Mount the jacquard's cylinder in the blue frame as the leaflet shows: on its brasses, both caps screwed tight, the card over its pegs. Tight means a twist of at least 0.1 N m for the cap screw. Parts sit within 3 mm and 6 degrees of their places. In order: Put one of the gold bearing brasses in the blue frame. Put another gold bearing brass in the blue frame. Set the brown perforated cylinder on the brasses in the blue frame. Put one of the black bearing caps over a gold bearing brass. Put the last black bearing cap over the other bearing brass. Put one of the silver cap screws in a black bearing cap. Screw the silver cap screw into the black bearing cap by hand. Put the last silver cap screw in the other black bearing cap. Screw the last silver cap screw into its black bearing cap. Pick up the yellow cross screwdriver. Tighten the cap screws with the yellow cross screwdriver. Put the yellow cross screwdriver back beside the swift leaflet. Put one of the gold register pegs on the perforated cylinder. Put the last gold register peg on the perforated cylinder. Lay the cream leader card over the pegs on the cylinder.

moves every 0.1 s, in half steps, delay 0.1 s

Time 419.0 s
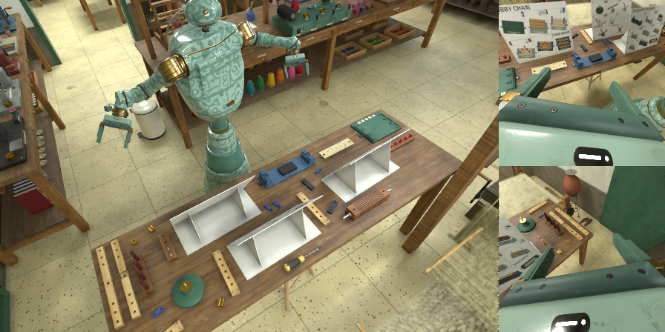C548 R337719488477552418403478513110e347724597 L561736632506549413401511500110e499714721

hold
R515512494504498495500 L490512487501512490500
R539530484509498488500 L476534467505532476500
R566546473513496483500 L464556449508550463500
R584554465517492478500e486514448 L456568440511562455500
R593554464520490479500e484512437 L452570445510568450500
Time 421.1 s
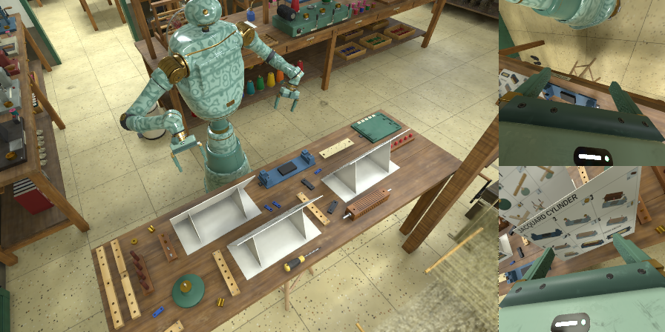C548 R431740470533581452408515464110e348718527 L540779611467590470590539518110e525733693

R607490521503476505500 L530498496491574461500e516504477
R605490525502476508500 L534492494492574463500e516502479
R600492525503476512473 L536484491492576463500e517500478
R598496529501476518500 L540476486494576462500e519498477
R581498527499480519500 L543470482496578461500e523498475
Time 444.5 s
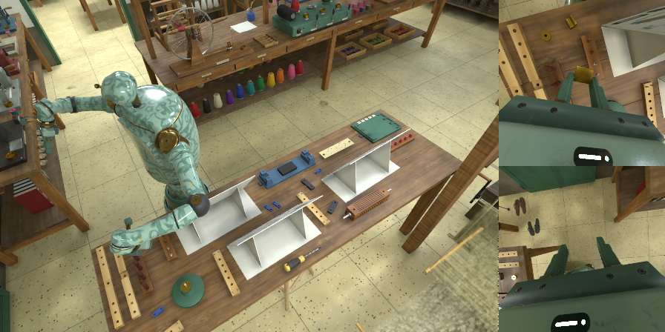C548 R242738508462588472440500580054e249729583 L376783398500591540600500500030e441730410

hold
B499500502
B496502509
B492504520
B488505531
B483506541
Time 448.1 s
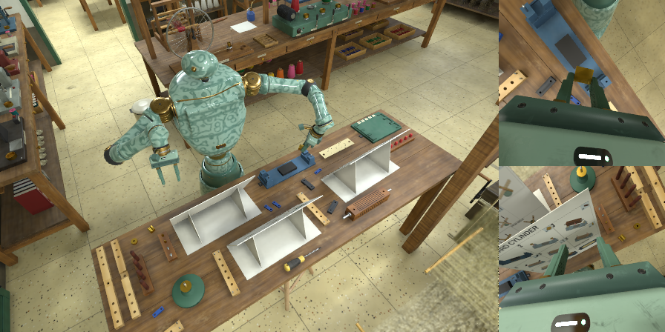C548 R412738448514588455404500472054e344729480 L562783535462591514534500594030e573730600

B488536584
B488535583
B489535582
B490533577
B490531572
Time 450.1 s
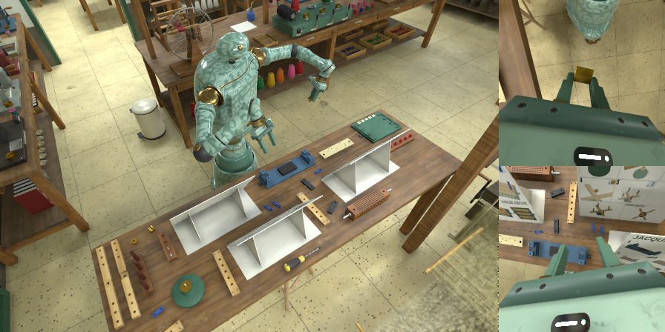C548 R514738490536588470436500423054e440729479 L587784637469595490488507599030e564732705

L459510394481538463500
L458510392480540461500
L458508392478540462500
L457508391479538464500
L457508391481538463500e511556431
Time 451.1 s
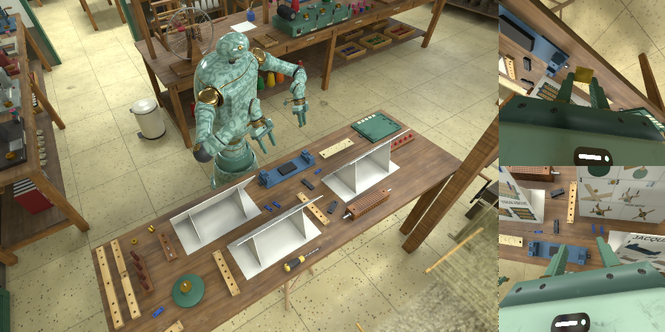C548 R514738490536588470436500423054e440729479 L565788581518590459564521574030e569754675

L454508390480540461500
L453512391480540461500
L453522395479542459500
L454532397475542461500
L454546402468544470500
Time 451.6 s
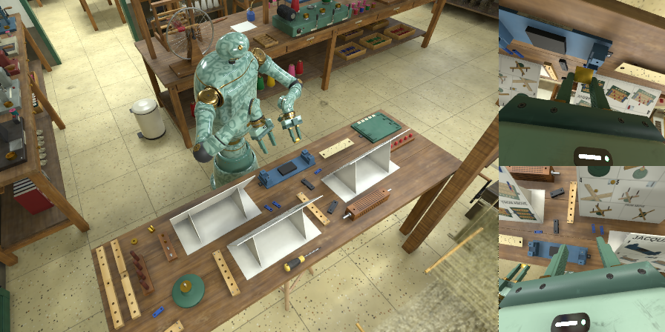C548 R514738490536588470436500423054e440729479 L553791553527572436590505544030e563766656

L454554409462546483500e481520490
L458562420462546490500
L463562436464542493500
L472550461474532495500
L483534480484520496500
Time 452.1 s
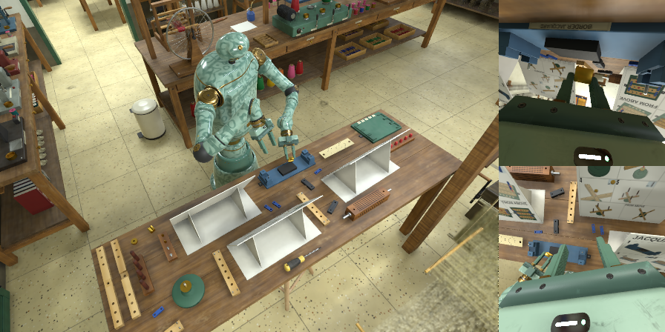C548 R514738490536588470436500423054e440729479 L542805531506545411600501507030e557773651

hold
L500508500
hold
hold
hold
hold
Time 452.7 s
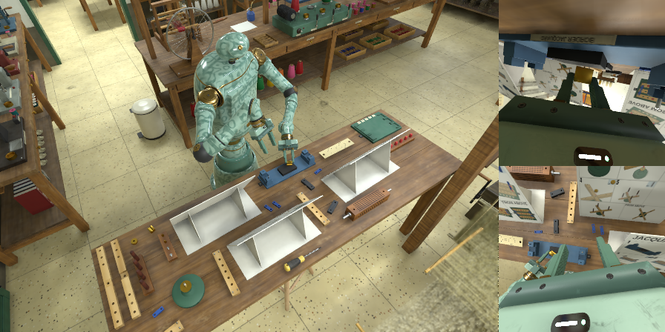C548 R514738490536588470436500423054e440729479 L541808529501541409600500501030e555774650

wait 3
L501500502
L501504502
L499508503
L498510501
L500510500
L500498500
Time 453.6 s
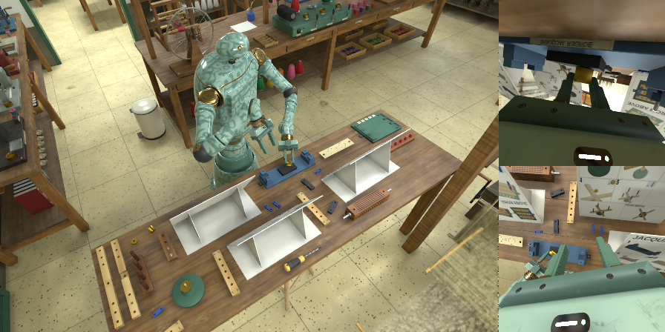C548 R514738490536588470436500423054e440729479 L541810529501540409600500501030e555775650

hold
hold
L498498501
hold
hold
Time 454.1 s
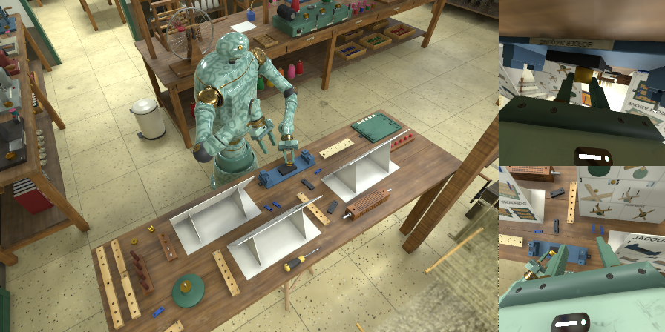C548 R514738490536588470436500423054e440729479 L541810529501541409600500502030e555775650

R520510523513518490500 L501498502500500500516
R543524547527538479500 L500496504
R563532565538552471500 L499480519
R570536573543560466500 L500460532500502500500
R572536576546562464500e558548520 L500436535509514499500
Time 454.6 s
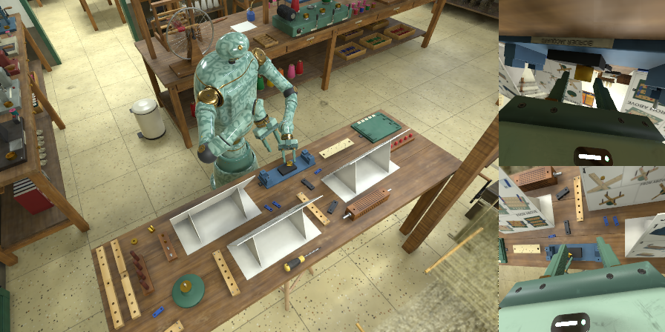C548 R522742497541588476422521441054e445731479 L541808531501541409600500502046e556774652

R574536575547562466500 L503424533521526497500
R571536570548560472500 L510420533530536492500e602334484
R565536568551554477500 L516422539533542490500e583320484
R562534570556552481500 L526426557532542479500e559320498
R565534576563554484500 L538432573528542468500e536330518
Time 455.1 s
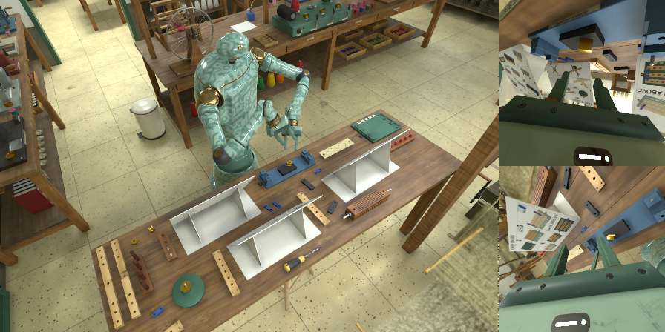C548 R540752516554583488417555504054e460743485 L543791541484557419597496478046e575744653

R568536576564554486500 L546442582523542461500
R570536577565554485500 L549444585522542459500
R569536575566554490500 L548446586521542457500
R568536576567552500500e546556563 L549446587523544456500
R565536576570550508500 L551448588524544458500
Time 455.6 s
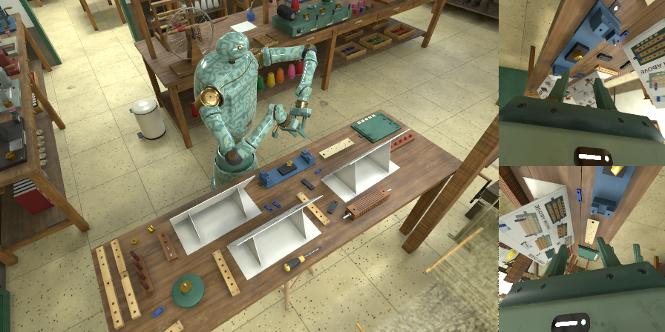C548 R558761535562578507441541570054e472756497 L555776562482578441577474442046e580711663

R564536574570548513500 L553448587524542458500
R556534565571546514500 L553448587523542456500
R546532552571546514500 L553446587523542456500e479454552
R532532528569548520500 L553444587521542457500e476460551
R517534506567546528500 L555444586521542457500
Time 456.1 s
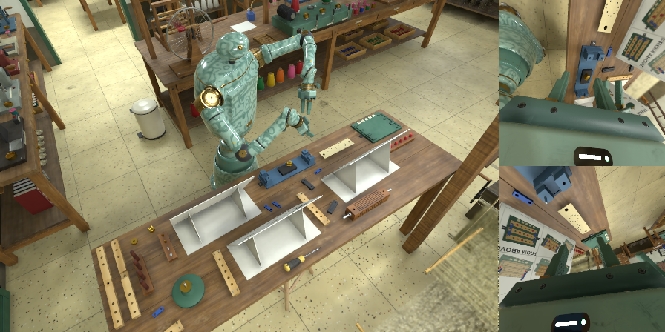C548 R573771552561574529477481595054e481767512 L569763584496592462537466414046e576699677

R499534482565544536500 L557444585523540456500
R481534463562542543500 L557444585523540456500
R467530440559540546500 L557444585523542456500
R459530426559540549500e464502470 L557444585523542456500
R455530422557540550500 L554446580522538459500
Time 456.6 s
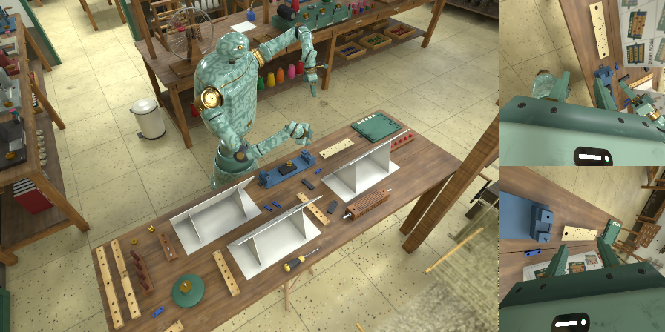C548 R572779546552570549527432568054e478770513 L583749606521595476491478403046e569695692

R455530422552538553500 L549450571520534463500
R454530421546538559500 L539460556516526472500
R455530422538536566500 L526474536511516482500
R454532425537534571500 L513486518506508490500
R453530428535534572500
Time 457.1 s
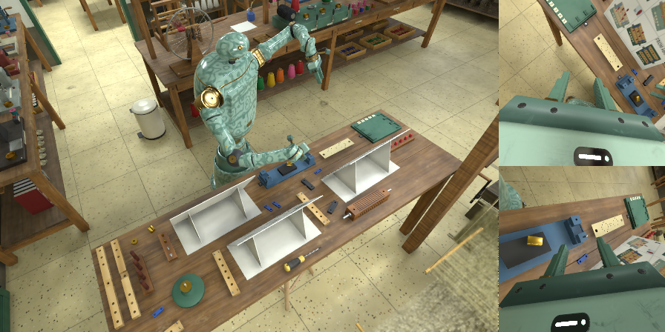C548 R561787526536567564578440518054e471766503 L594738622541589481462498408046e563699704

R455530443535534572500 L501498502
R457530462534532570500
R458534499533508553500
R455540533537480527500
R464534546532470507500
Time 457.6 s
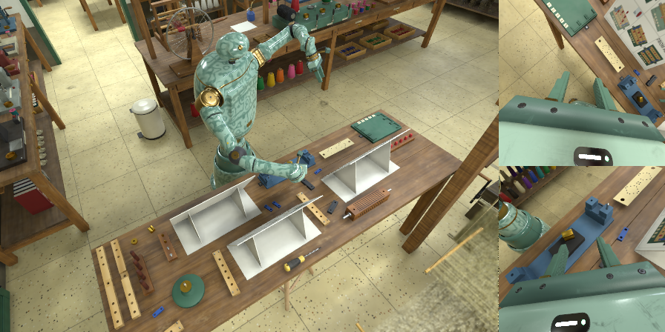C548 R550796514514559579599496486054e476757499 L595737623543589481460500408046e562699705

R478522541521476500500
R489508525509486499500
hold
hold
hold
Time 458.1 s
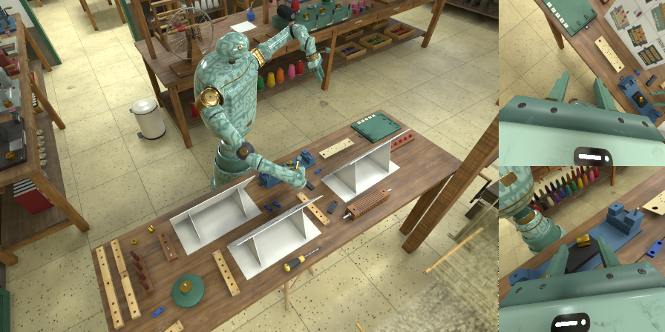C548 R544801522498545589600500502054e484757506 L595737623543589482461500408046e562699705

hold
hold
hold
L497498499
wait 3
R500524512
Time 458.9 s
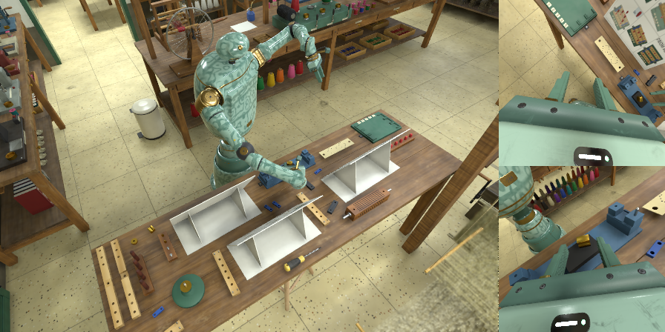C548 R545801522498546589600500502054e484757506 L595737622543589481461500408046e562699705

R500544523500498500500
R499546531
R498532529
R497522527
R497514523
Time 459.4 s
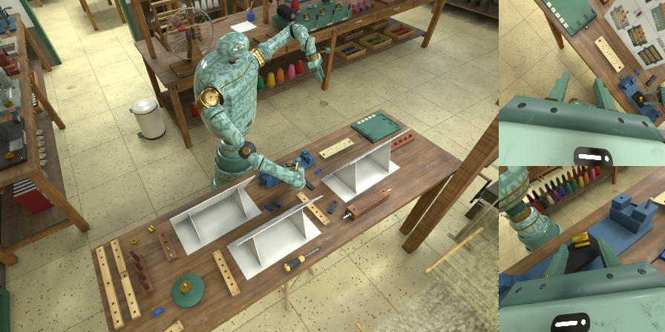C548 R545810528497545589600500503054e486760510 L595737623543589481461500408046e562699705

R499508514
hold
hold
R500498500500500500467
hold
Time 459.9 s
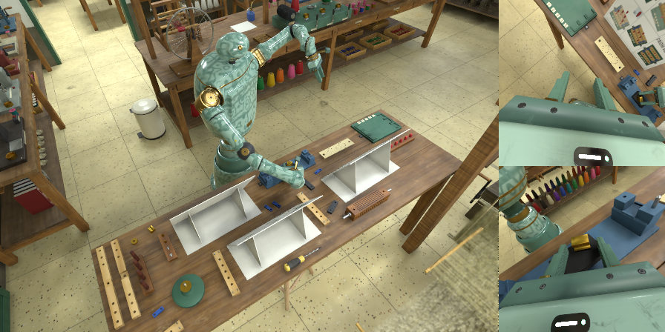C548 R544812531497545589600500503053e484762511 L595737622543589481461500408046e562699705

hold
hold
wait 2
R500474500499498498500
R503446501492496498500
R506424503467488496500
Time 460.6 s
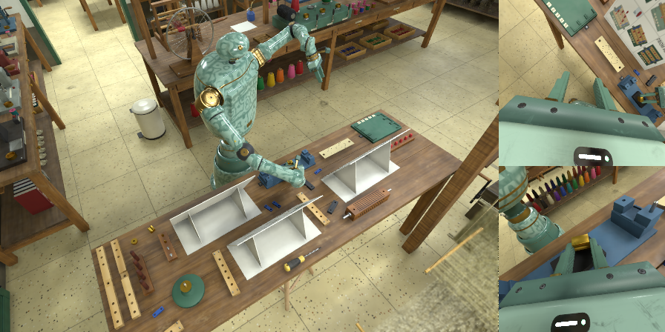C548 R545808531496547588600500504030e483763510 L595737622542589481461500408046e562699705

R513416506440480493500
R524418514424476489500e513448471
R537430520420474486500e542444496
R554454533420474482500
R570478545420474477500
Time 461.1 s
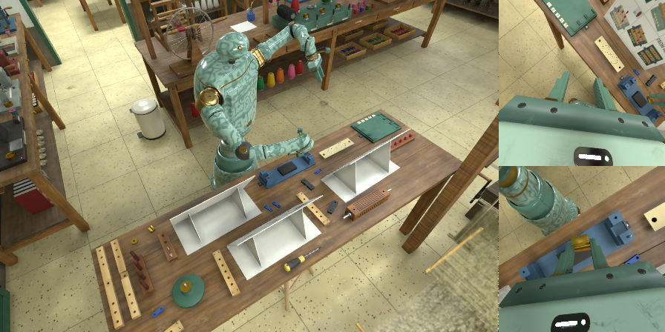C548 R551789534490588546597499523030e483753502 L595737623543589482461500408046e562699705

R576504551419474473500
R576520546418474471500
R562540535424474468500
R549552525432476468500
R529550513453480474500
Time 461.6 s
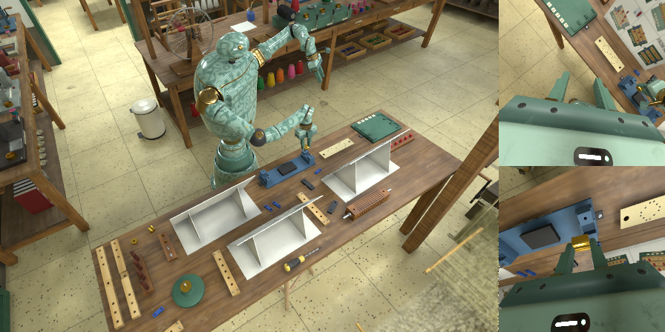C548 R569794545511597478590500544030e500747518 L595737623543589482461500408046e562699705

R515536505469488483500
R505520501486494492500
hold
hold
hold
R497500499
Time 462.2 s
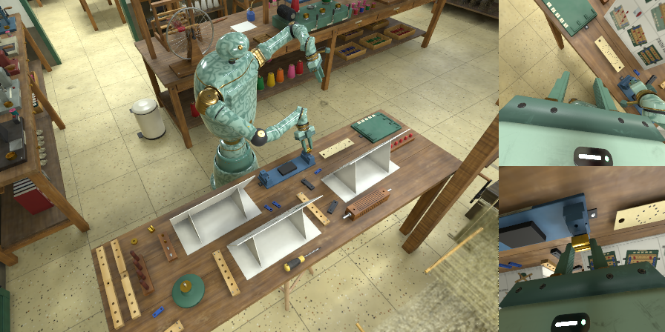C548 R572801546523589461586499551030e501752524 L595737622543589481461500408046e562699705

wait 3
R499500498
R500504496
R500508496
R500508496499502498500
R500508496
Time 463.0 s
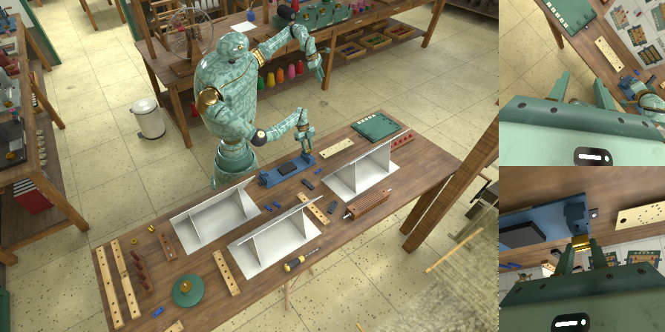C548 R572802546523589461586500551030e501753524 L595737623543589481461500408046e562699705

R498508497
R499510498
R500508500
R498508501
R498508501
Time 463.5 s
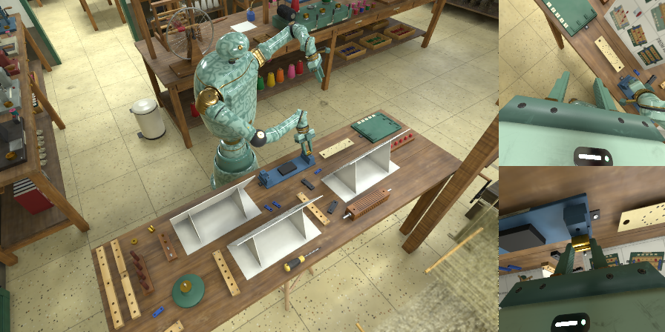C548 R572804545523589461587499550030e500754525 L595737622543589481461500408046e562699705

R500510500
R500510500
R498510501
R498510501
R498508501
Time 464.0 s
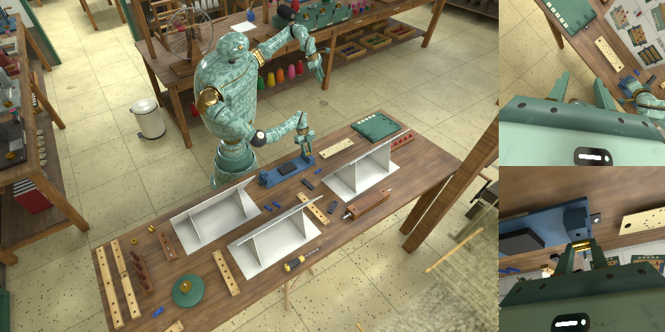C548 R572807545523589461587499550030e500755525 L595737623543589481461500408046e562699705

R500508500
R500506500
R500498500
hold
hold
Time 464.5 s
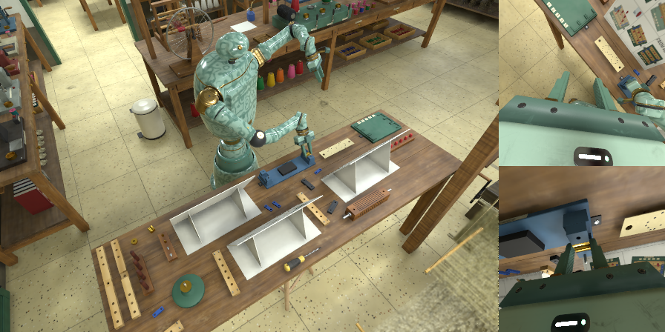C548 R572809545524589461587499550030e500756526 L595737623543589481461500408046e562699705

hold
hold
hold
R498498501500500500510
R498500501500500500509
R497500499
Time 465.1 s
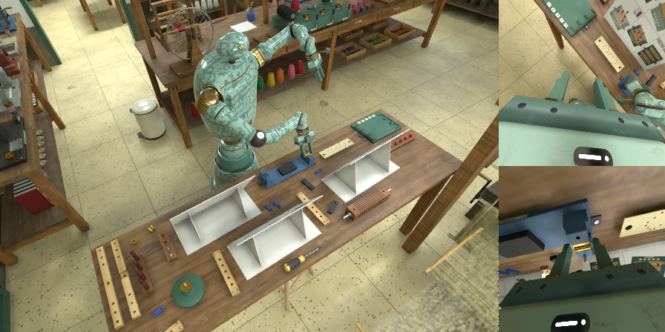C548 R572808545523589461587499550040e500755526 L595737623543589481461500408046e562699705

R495484499
R487460498500500500504
R472446484
R450444462500500500505
R435444441
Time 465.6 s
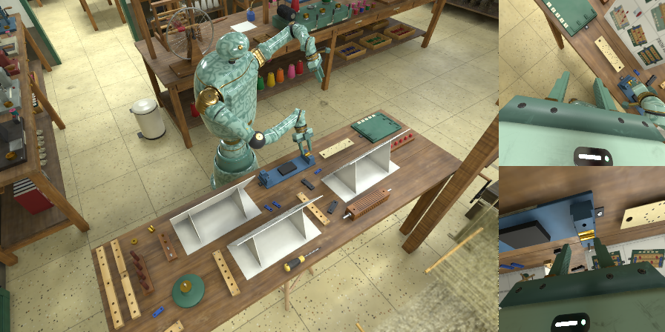C548 R568800543524589461587499550047e498754522 L595737623542589481461500408046e562699705

R431444434501500502504
R431444434
R431444434
R433446437
R440450440499502503503
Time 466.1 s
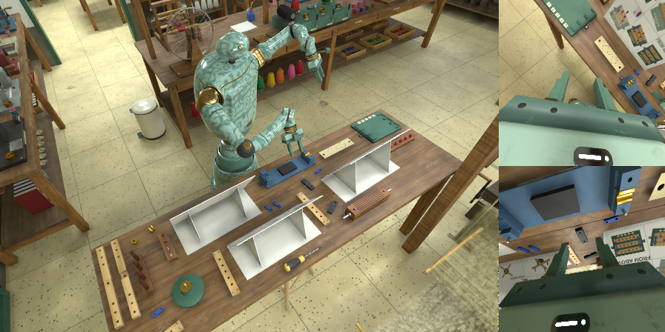C548 R551786526525589461586498551050e485749501 L595737623542589481460500408046e562699705

R452462454
R468476470
R482486485
hold
hold
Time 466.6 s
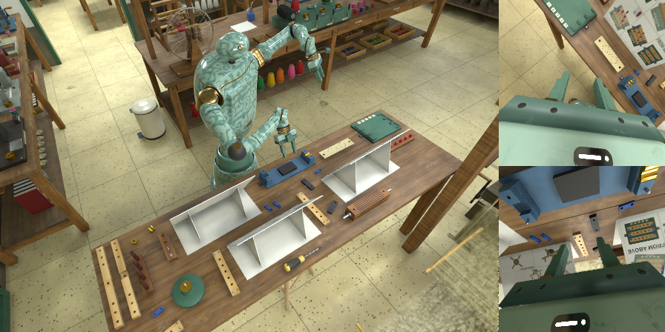C548 R542779518524589461586499550053e475742492 L595737623543589481461500408046e562699705

R500500500
hold
B500500496
B500500485
B500499470
B500499455
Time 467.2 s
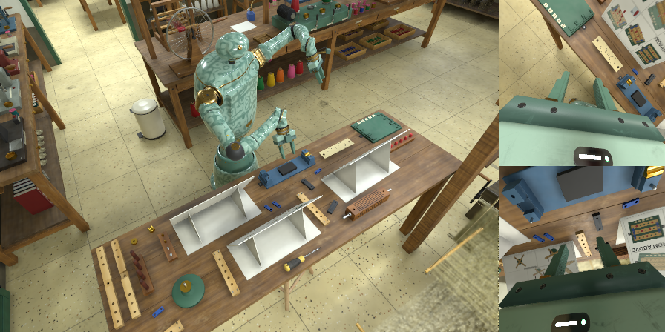C548 R539779515522589460588499548053e473742491 L595737619542589480458500409046e564699703

B500499442
B501499433
B501498427
B500498425
B500498425
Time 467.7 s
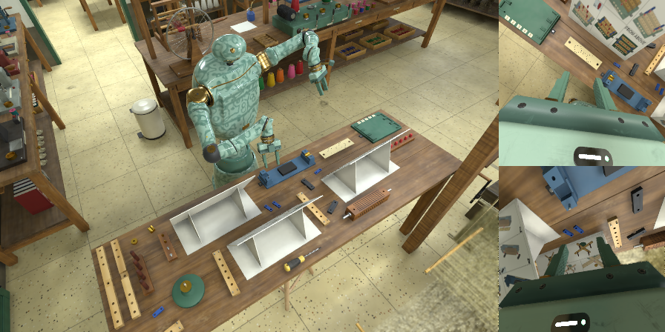C548 R514779498513589456596499527053e447742490 L592737586536589471439500421046e579699678

B500499431
B501499440
B501499451
B500499465
B500499480
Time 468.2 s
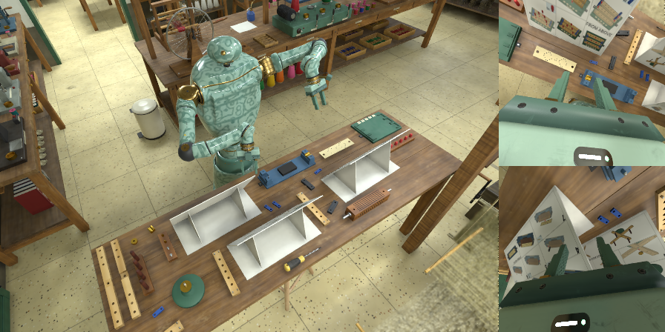C548 R487779487503589454600499505053e417742494 L582737557529589464423500436046e590699647

R499498503
hold
hold
hold
hold
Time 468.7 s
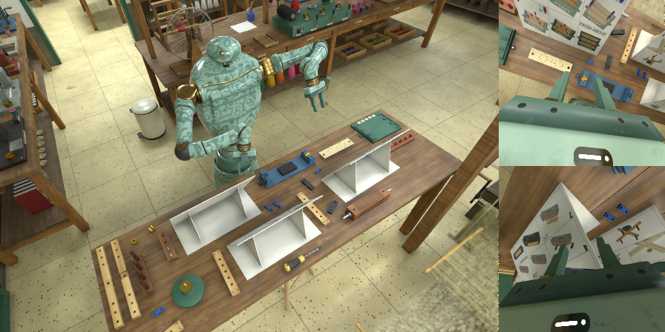C548 R484779487502589454600499503053e413742496 L580737554529589464422500438046e591699642

R474490492505484504500
R445482481511468507500
R417486472514456513500
R402496467515452517500e395506519
R395500464516450519500e397504525
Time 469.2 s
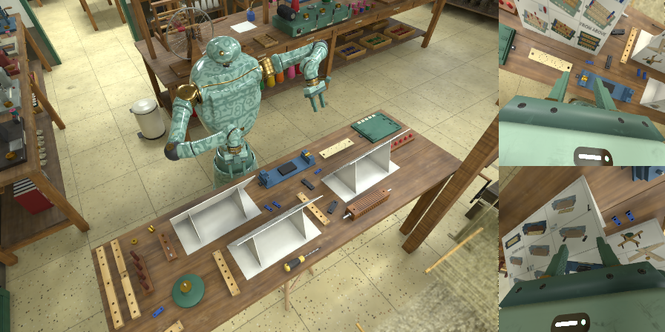C548 R471776483506592462596505527053e401741496 L580737554529589463422500438046e591699642

R394502462517448520500e402496530
R394502462516448519500e413488530
R395500464514450520500e421484532
R394500465514448520500
R393500463514448520500
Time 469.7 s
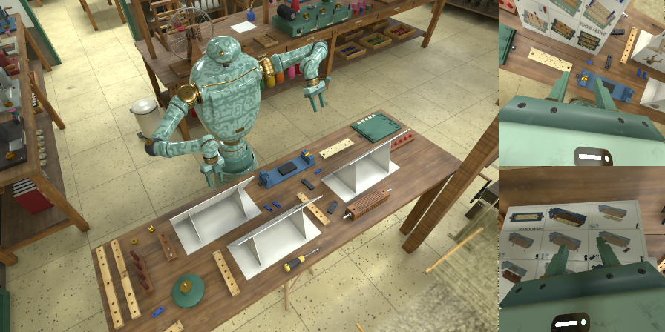C548 R444777473503597476572514568053e376740504 L580737554529589463422500438046e591699642

R390500462515448521500
R390498462515448521500
R393500463514450520500
R391500464514450520500
R390500462514448520500
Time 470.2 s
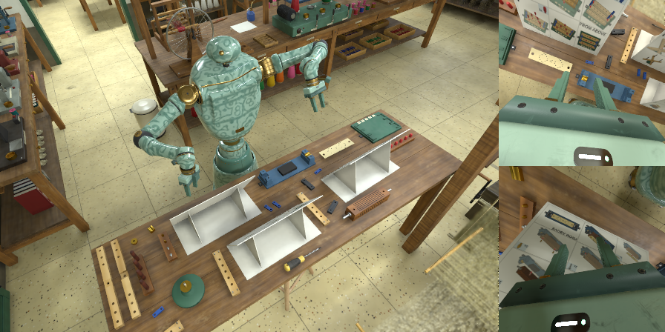C548 R416777463494599488531513594053e363734511 L580737554529589463422500438046e591699642

R390504462515446521500
R392514461515446521500
R394524462515444521500
R400540463506442522500e487514514
R403552461497440523500
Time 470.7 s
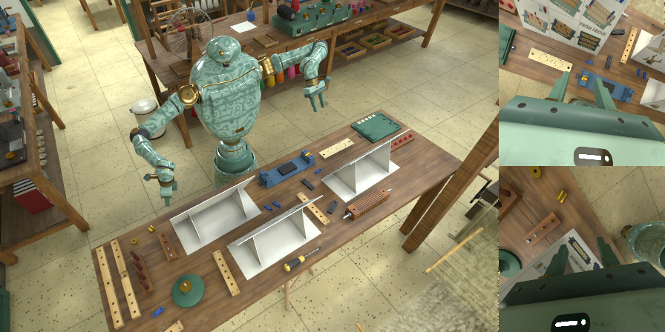C548 R388781452480598495482501598053e358732514 L580737554529589463422500438046e591698642

R413566463490442522500
R422572465487444521500
R433578469488446519500
R445570474488452516500
R462554483491464512500
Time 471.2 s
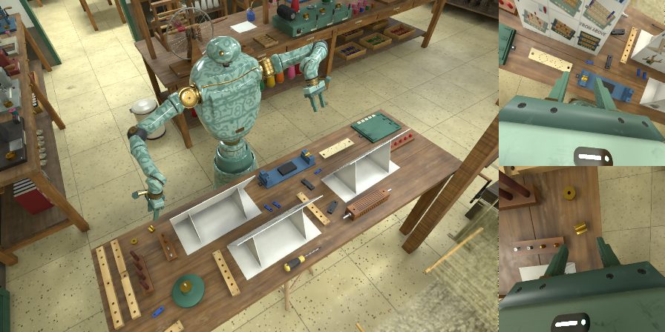C548 R368799443470592475437501578053e353734520 L580737554529589463422500438046e591699642

R478534490493476508500
R490516494
hold
hold
hold
hold
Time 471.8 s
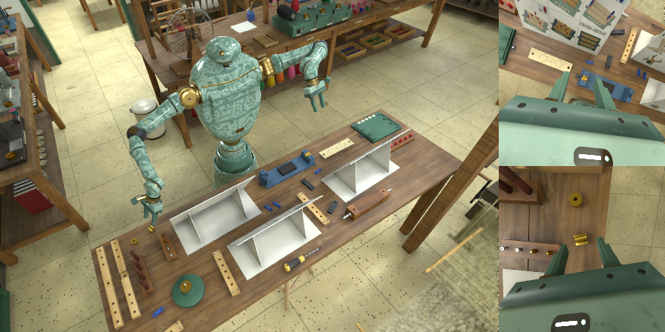C548 R364805441469589467427500569053e352735522 L580737554529589464422500438046e591699642

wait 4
R500526496
R498554489
R496560489498498501500
R493546488498498501500
R492536491
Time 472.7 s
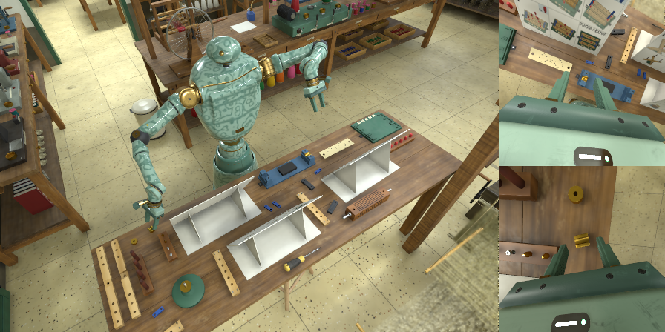C548 R363814439469589467427500568053e355741521 L580737554529589464422500438046e591699642

R493526492
R495514496
hold
R498500501
R498500501500500500467
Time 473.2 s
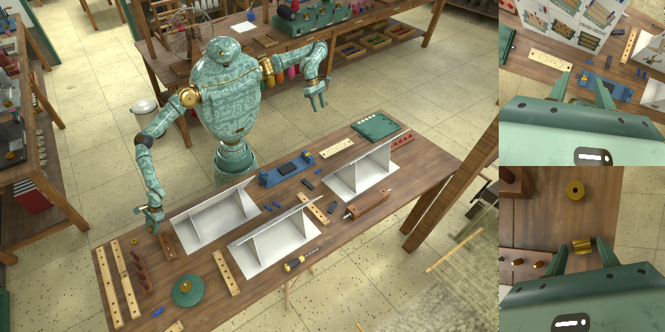C548 R362820437469589467427500568053e357745520 L580737554529589464422500438046e591699642

hold
hold
hold
hold
hold
R504472502
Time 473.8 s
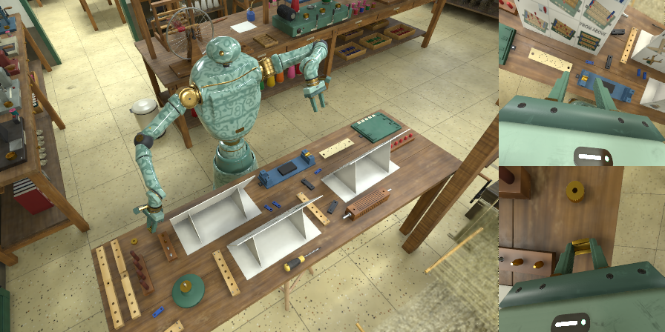C548 R362820437469589467427500568030e357745520 L580737554529589464422500438046e591699642

R512446505500496500500
R530424512500488500500
R548418523500482500500
R561414529502480499500
R568416530502478499500
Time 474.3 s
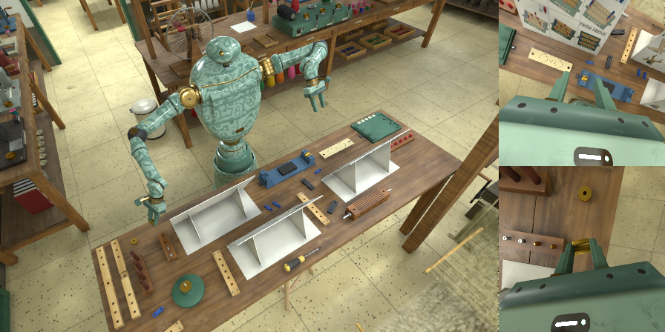C548 R369804441472589463421500561030e352736521 L580737554529589464422500438046e591699642

R577426534501476497500
R586438540501474497500
R593456545502474499500
R599474547502476499500
R604488548500476500500
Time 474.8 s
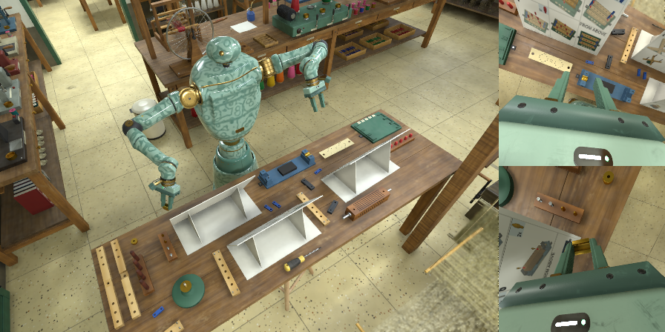C548 R390789451481589459409500542030e349726523 L580737554529589464422500438046e591699642

R605496550500476500500
R604498551502478499500
R604498551502478499500
R603500549500478500500
R604500551499478498500
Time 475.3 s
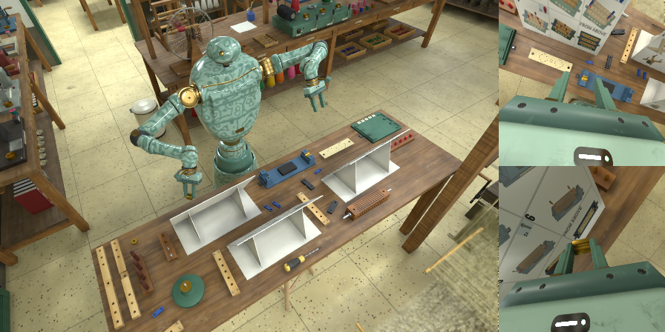C548 R417788464489589456403500523030e355738519 L580737554529589464422500438046e591699642

R604500551501476497500
R602498552502476499500
R602498552500478500500
R604498551500478500500
R604500551500476500500
